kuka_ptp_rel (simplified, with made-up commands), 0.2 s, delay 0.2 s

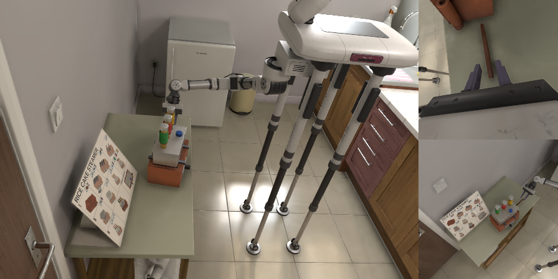R joints 76 61 -90 90 104 -77 -77, 720 -82 39, 5 70 -71, 100 -7 0, 32. Torso joints 673. Base. Camera 715 1347 1113, -12 -77 -62, -99 6 12

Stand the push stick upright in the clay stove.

PTP_REL {A1 -0.58, A2 -1.10, A3 -0.67, A4 -0.12, A5 -1.13, A6 1.03, A7 0.18}
